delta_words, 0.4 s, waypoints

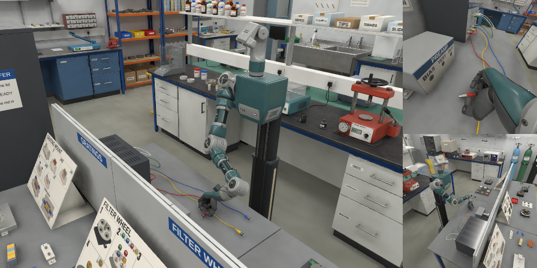R 21 934 1137, -38 89 -27, -58 -1 81, 13, tips 17 27 106, 18 66 108, 7 44 74, -9 40 68, -21 39 60. Base. Camera 946, 0 42 91, 100 -1 0

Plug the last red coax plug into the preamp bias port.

R up 14 tipaway 0 close 1t500500500i500501500m500500500r499500499l501500500 B500500500
